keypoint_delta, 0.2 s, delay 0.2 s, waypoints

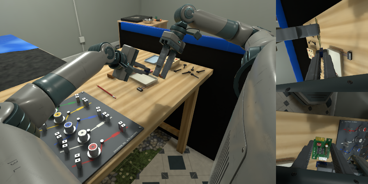R 89 332 634, -38 84 -37, -59 -54 -61, 49. L 32 334 676, 60 53 60, -39 85 -37, 8. Camera 467, -1 55 83, 100 1 0

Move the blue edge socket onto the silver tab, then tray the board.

R499500500496495492506506506 L501500498504493501498507496
